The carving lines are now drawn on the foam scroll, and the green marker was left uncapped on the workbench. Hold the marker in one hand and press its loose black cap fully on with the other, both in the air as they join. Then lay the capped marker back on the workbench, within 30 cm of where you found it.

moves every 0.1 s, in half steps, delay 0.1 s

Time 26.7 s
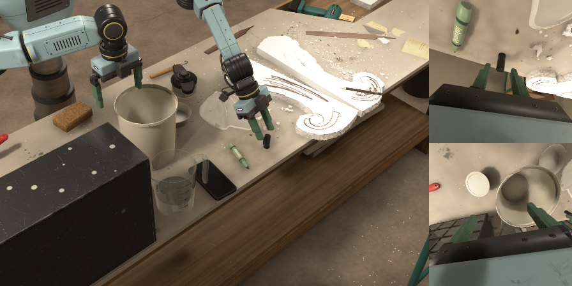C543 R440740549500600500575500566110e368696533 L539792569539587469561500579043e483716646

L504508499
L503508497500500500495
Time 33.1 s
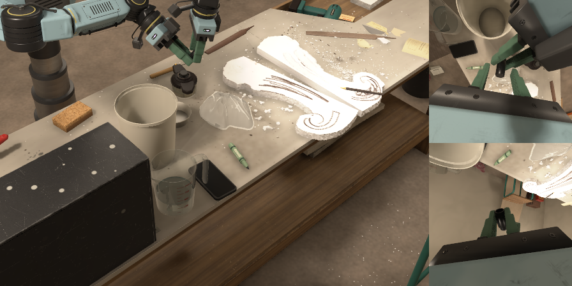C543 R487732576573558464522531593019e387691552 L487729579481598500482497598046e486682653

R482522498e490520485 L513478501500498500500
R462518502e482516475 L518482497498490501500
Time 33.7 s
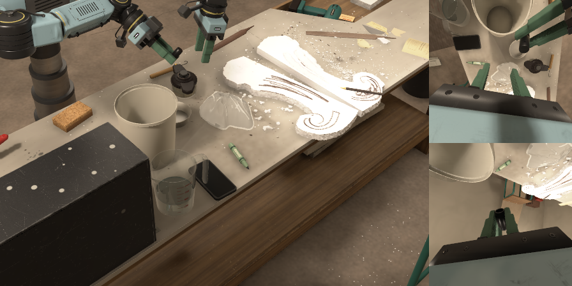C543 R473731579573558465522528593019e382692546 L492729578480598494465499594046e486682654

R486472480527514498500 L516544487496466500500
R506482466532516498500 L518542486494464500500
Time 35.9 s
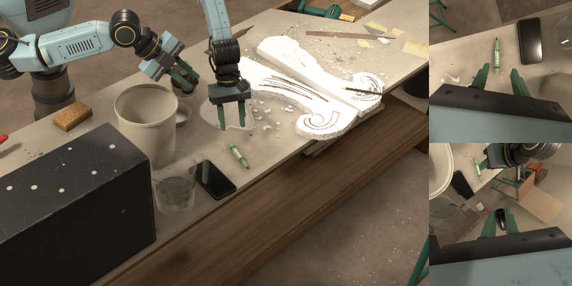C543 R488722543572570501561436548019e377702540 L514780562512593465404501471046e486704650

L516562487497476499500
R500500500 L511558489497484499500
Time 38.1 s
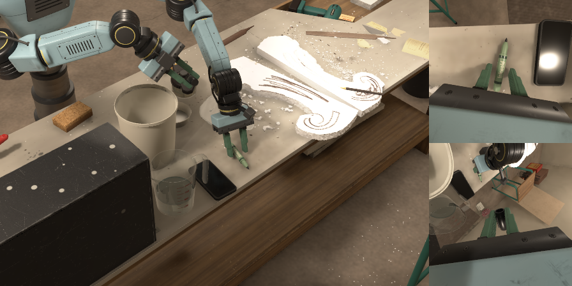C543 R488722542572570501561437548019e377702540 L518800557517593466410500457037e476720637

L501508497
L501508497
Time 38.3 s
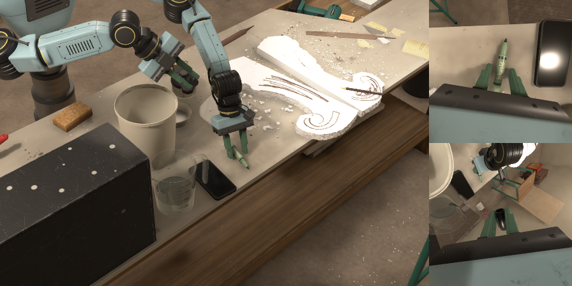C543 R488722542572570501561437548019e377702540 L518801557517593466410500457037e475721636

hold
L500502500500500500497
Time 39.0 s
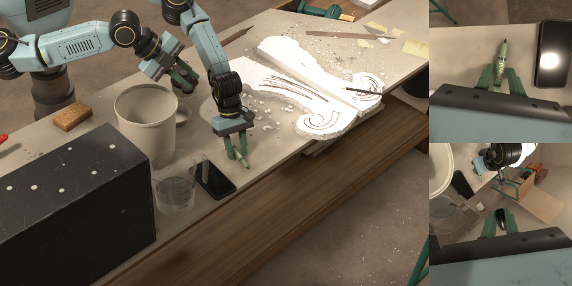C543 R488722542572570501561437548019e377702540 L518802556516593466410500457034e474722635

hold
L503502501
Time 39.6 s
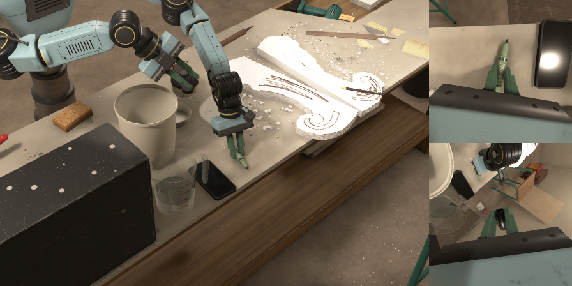C543 R488722542572570501561437548019e377702540 L518802556516593466410500457015e473722634

L498462505
L494436511497502503500
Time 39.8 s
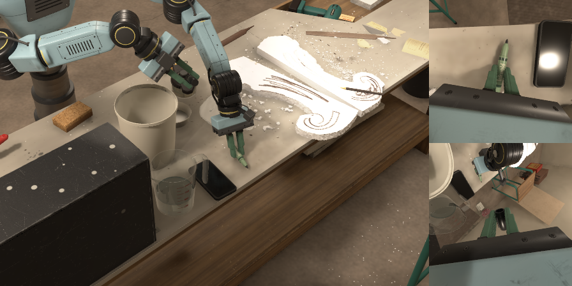C543 R488722542572570501561437548019e377702540 L518799557517593466410500457015e475721635

L483420517495504510500e546434553
L473410525492510518500e546438568
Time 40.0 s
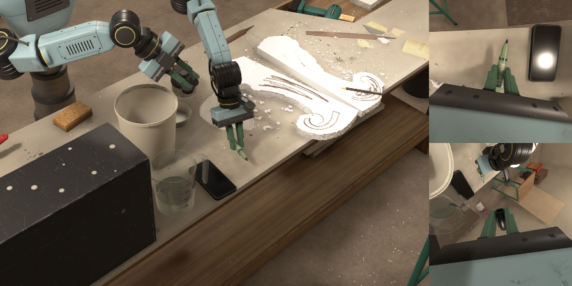C543 R488722542572570501561437548019e377702540 L517792558515592465409498458015e479715640

R500502500 L462408530488514524500
R507504506504502499500 L458408536485516527500
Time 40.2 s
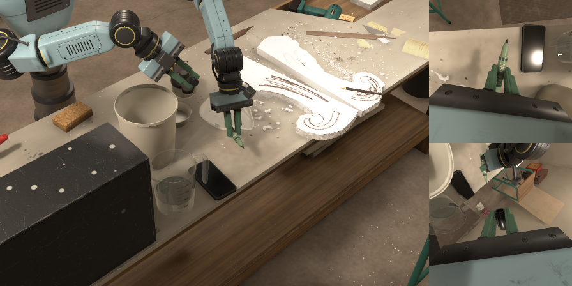C543 R488722542572570501561437548019e377702540 L514782562507592461408490462015e485708647

R513508510509506496500 L456408536484518530500
R521514515514508492500 L456408536484518530500
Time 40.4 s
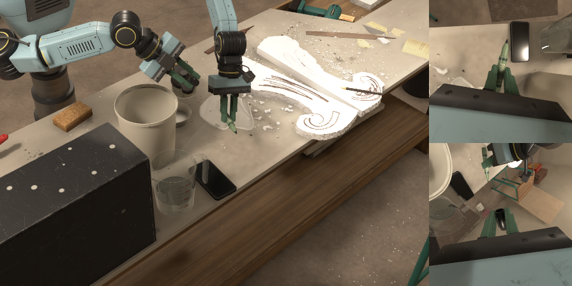C543 R489723543572569502561435545019e377702540 L509772566495590456408479468015e489704657

R528518521517508489500 L455408534486518529500
R531522524521510488500 L458404531486518529500
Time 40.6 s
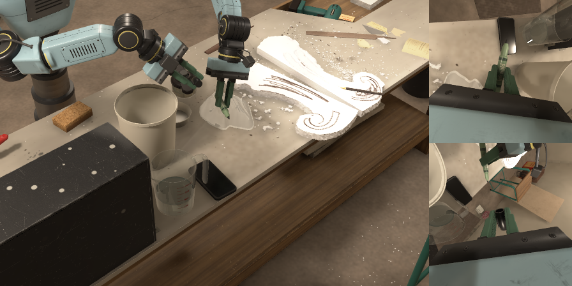C543 R492725545575566503560431540019e378704541 L504762570482586452409467475015e491702665

R534522526523512487500 L461402526487518527500
R531520524521512488500 L465406516489514521500
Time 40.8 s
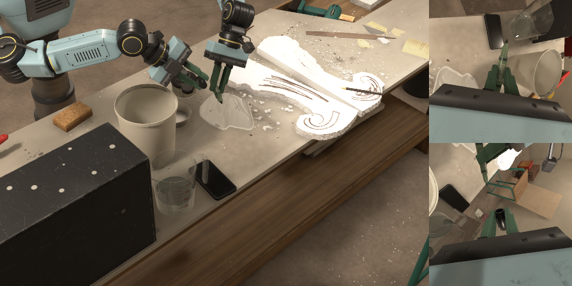C543 R495727547578562505558425531019e379707543 L500752573471581449411457482015e492700671

R525516520517510489500 L472416505491510516500
R518512514513506490500 L480436499494508511500
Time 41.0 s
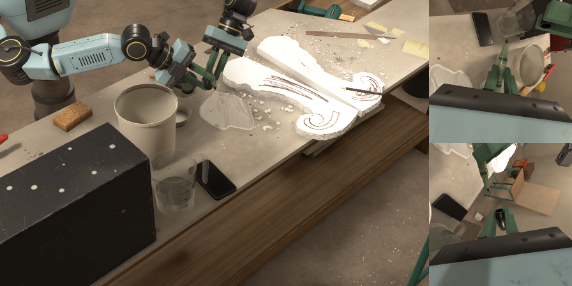C543 R499729550581558506556420523019e381710545 L497742575463577448414450488015e493699674

R513510510510504494500 L489458498495504508500
L495478498498502505500
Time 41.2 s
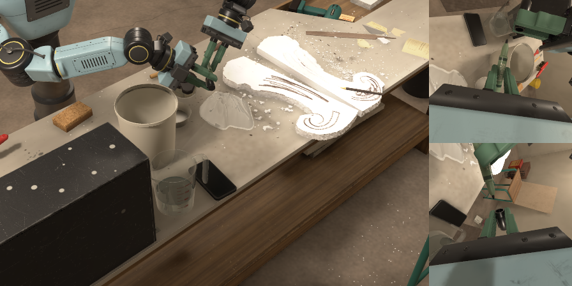C543 R501731551583555508553417518019e382712546 L495736575459575448416447491015e493697674

R503502501
hold
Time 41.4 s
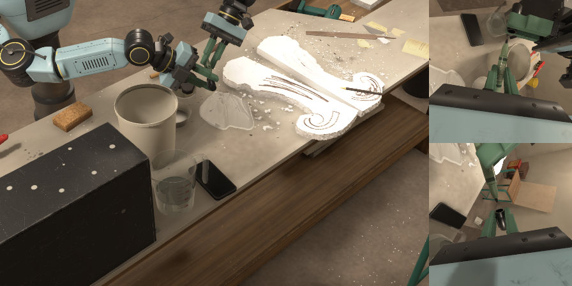C543 R501731552583555508553417517019e382713547 L494734575457574448416446492015e493697674

hold
L500500500
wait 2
R500502511
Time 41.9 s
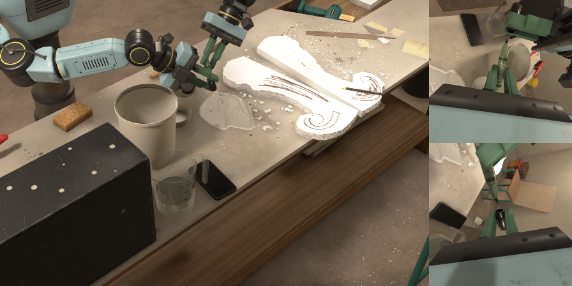C543 R501731552583555508553417517019e382713547 L494734574457574448416446492015e493697674

R501506519
R502508523505492502500
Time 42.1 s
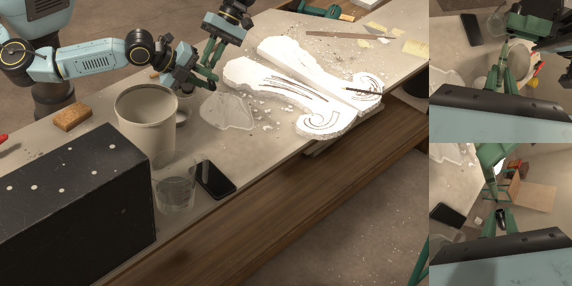C543 R501731553583555508553417517019e382713547 L494734574457574448416446492015e493697674

R502506521510482505500
R501506519512478504500
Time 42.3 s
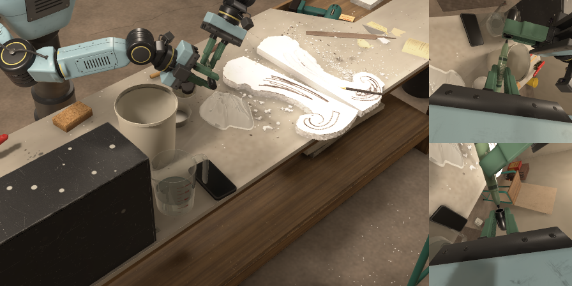C543 R502732555583555511553417517019e383713548 L494734574457574448416446492015e493697674

R500504517512480504500
R499502515510488503500
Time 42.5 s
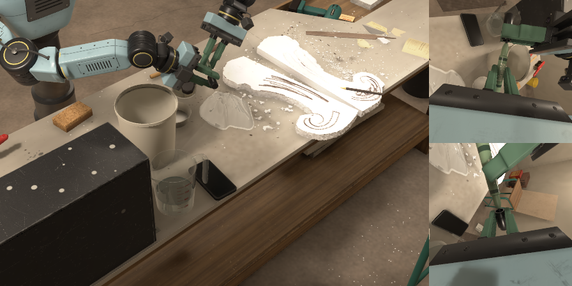C543 R502733557581556520553417517019e384714549 L494734574457574448416446492015e493697674

R499500509
R498498505
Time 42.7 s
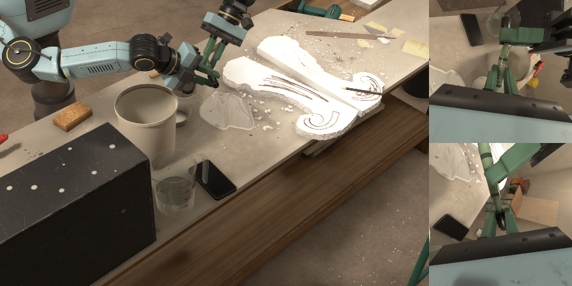C543 R502733559579556526553417517019e385714551 L494734574457574448416446492015e493697674

R495496504
R495496504
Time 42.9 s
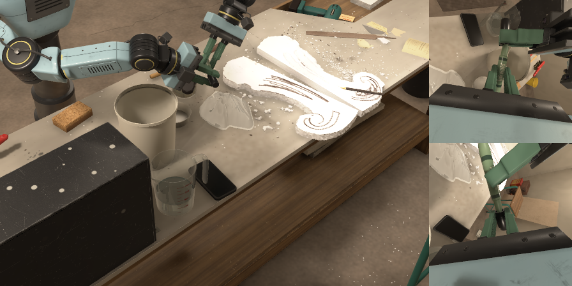C543 R502733559579556526553417516019e385714551 L494734575457574448416446492015e493697674

R493496505
hold
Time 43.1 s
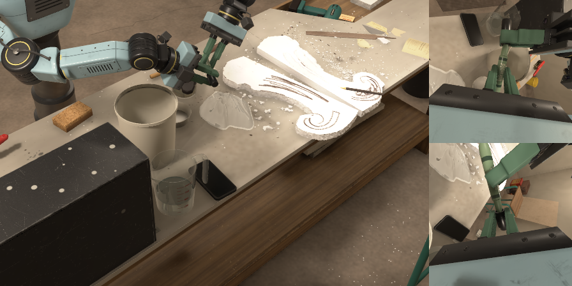C543 R501733559579556526553417517019e384714550 L494734575457574448416446492015e493697674

R495498504497502499500
R496498506493508498500
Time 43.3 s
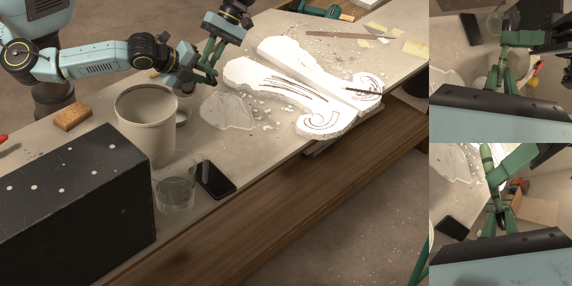C543 R501732560579556526553417517019e384714550 L494734575457574448416446493015e493697674

R497500508490516497500
R499500509490518495500
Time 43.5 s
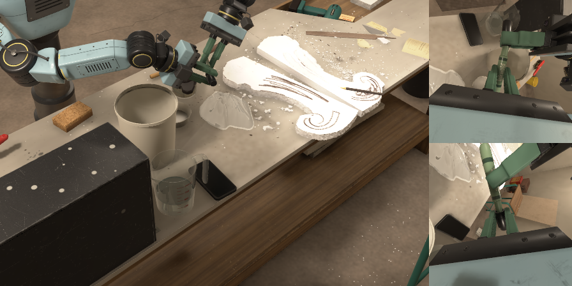C543 R500732560580556522553417517019e383714549 L494734575457574448416446493015e493697674

R500500511490516495500
R500500511492510497500
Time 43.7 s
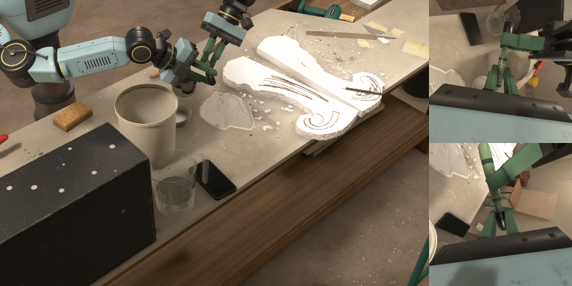C543 R500733560582555514553417517019e382714547 L494734575457574448416446492015e493697674

R498500511497506497500
R499500509
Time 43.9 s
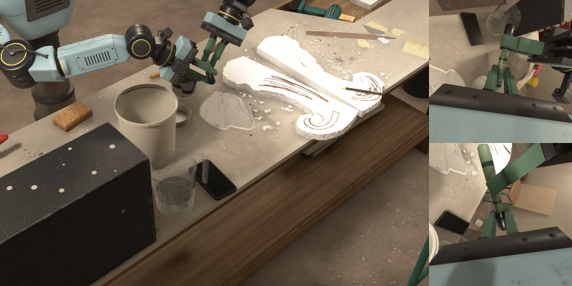C543 R500733561583555508553417517019e382714547 L494734575457574448416446492015e493697674

hold
hold
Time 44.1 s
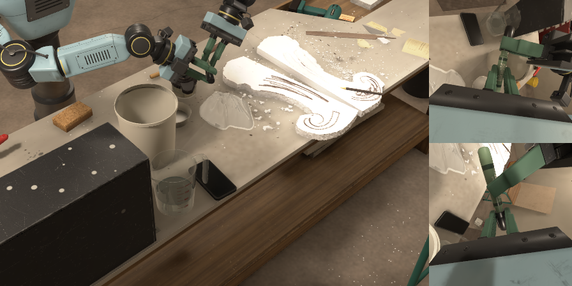C543 R500733562584554507553417517019e381714547 L494734575457574448416446492015e493697674

hold
R499500509
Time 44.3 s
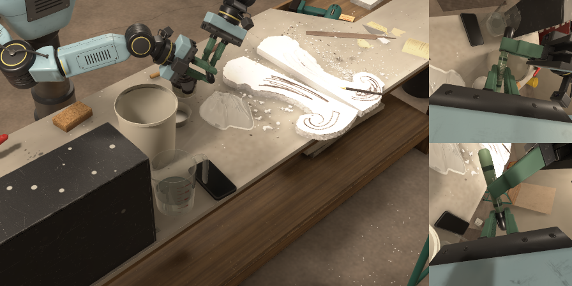C543 R500733562584554507553417517019e382714547 L494734575457574448416446492015e493697674

R498502516
R497502520
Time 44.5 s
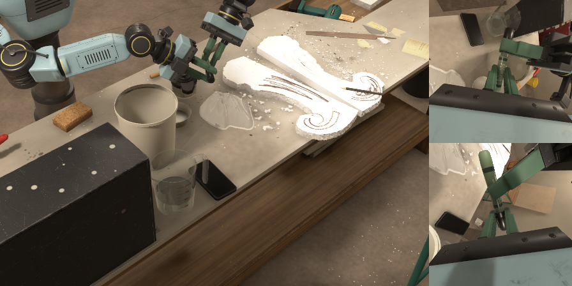C543 R500733563584554507553417517019e382714547 L494734575457574448416446492015e493697674

R497502520
R495502521
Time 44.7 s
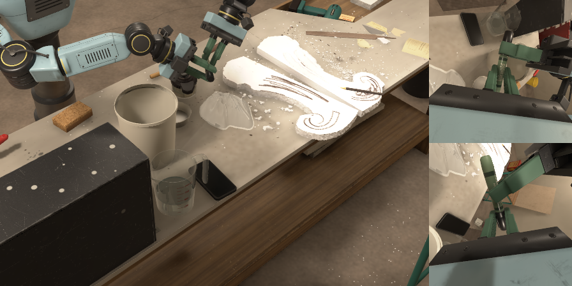C543 R500733564584554506553417517019e382715547 L494734575457574448416446492015e493697674

R497502525
R497500525
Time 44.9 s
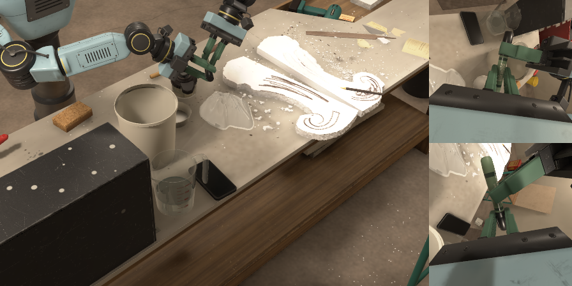C543 R500733565584554506553417516019e381715547 L494734575457574449416446492015e493697674

hold
R501500513
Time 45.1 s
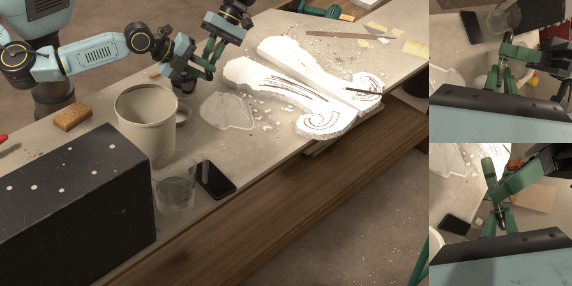C543 R500733565584554505553417516019e381715547 L494734576456574449416446493015e493697674

R501498504
R502498495
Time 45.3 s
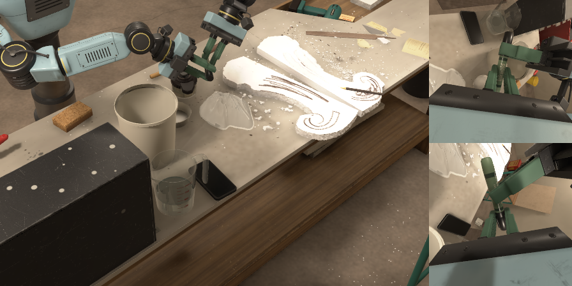C543 R500733565584554506553417516019e382715547 L494734576457574449416446492015e493697674

R503498490
R501498491
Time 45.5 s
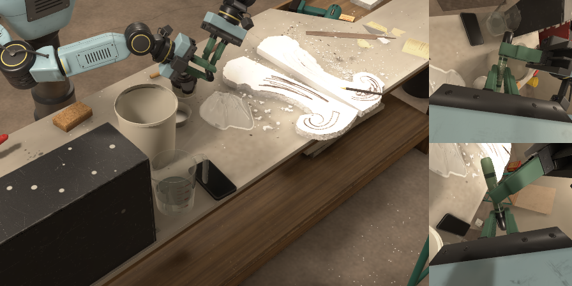C543 R500733564584554507552416517019e382715547 L494734575457574448416446492015e493697674

hold
hold
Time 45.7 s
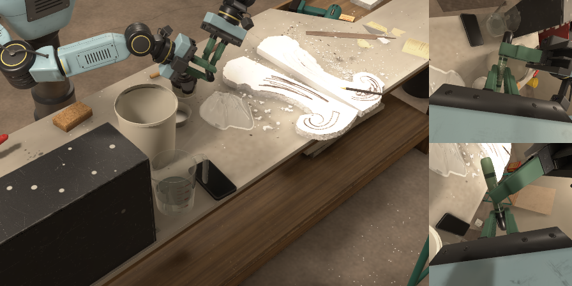C543 R500733564584554508552417517019e381714547 L494734574457574447416446492015e493697674

hold
R501500497500500500521
hold
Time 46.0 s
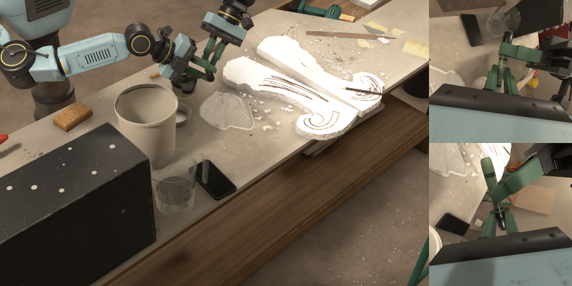C543 R500733564584554508552417517019e381714547 L494734574457574447416446492015e493697674

hold
hold
